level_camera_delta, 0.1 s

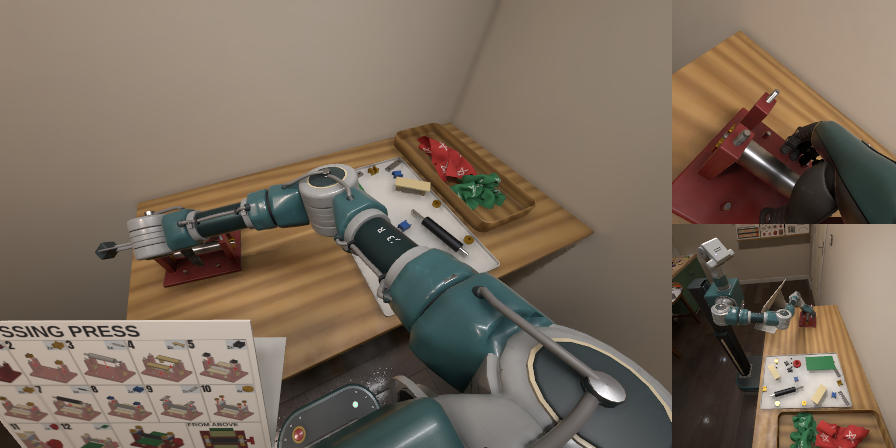R -359 553 347, 3 100 1, -29 0 96, 67, tips 15 5 124, 21 88 125, 4 87 125, -13 88 122, -27 87 110. Base. Head -23 52. Camera 1390, 0 79 61, 100 0 0

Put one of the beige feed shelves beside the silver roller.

R500483500t500501500i500501500m500500500r500500500l499503499 B500500500
